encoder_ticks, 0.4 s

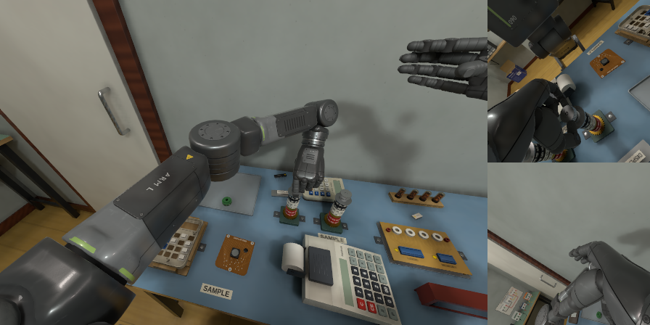R joints 67 42 -18 107 -79 58 -103, 461 -114 505, -20 98 -3, 98 20 -1, 96, tips 15 -12 123, 21 106 124, 4 106 125, -13 107 122, -28 104 102. L joints 94 -2 -93 38 119 -115 -132, 495 20 145, 0 0 -100, 100 4 0, 14, tips 18 -27 107, 18 -66 108, 6 -45 62, -10 -42 56, -22 -41 51. Torso joints 270. Camera 104 29 568, 70 28 -65, 36 -93 -2
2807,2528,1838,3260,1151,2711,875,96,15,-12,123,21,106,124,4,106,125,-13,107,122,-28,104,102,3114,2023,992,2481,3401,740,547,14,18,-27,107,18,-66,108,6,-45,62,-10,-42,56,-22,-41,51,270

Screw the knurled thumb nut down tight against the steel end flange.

2807,2528,1837,3260,1151,2711,875,96,15,-12,123,21,106,124,4,106,125,-13,107,122,-28,104,102,3114,2023,992,2481,3401,741,547,20,18,-23,107,18,-69,109,7,-45,62,-10,-42,57,-21,-41,51,270
